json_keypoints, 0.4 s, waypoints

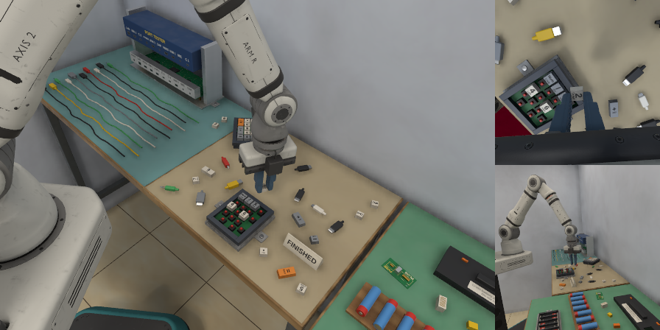R 279 -423 901, 1 0 -100, 42 -91 0, 15. Base. Camera -259 -408 1479, 72 3 -69, 9 -100 4
{"arm": {"points": [278.2, -422.7, 1020.9, 271.4, -406.6, 900.9, 286.3, -438.6, 900.9]}, "base": [0.0, 0.0, 0.000]}

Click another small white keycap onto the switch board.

{"arm": {"points": [223.7, -366.4, 1002.8, 211.8, -355.8, 882.8, 236.2, -375.7, 882.8]}}
